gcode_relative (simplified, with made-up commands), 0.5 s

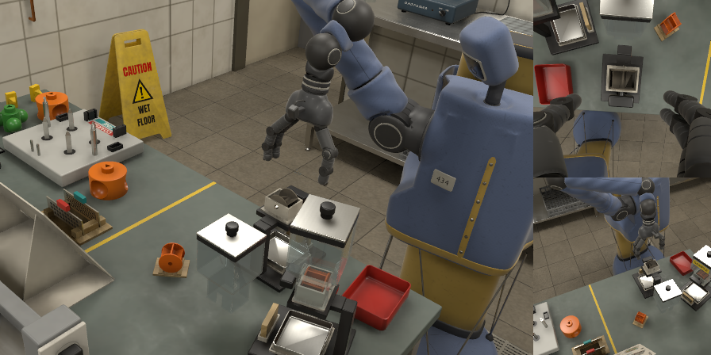R 556 -304 268, 16 -3 -99, -13 -99 1, 125, tips 0 -75 177, 15 73 178, -15 73 178. Base. Camera 1635 218 975, -74 -41 -53, -53 85 8

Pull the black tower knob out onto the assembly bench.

G91 G1 X-12.9 Y1.8 Z-14.6 A0.9 B7.3 C0.1 S125.6
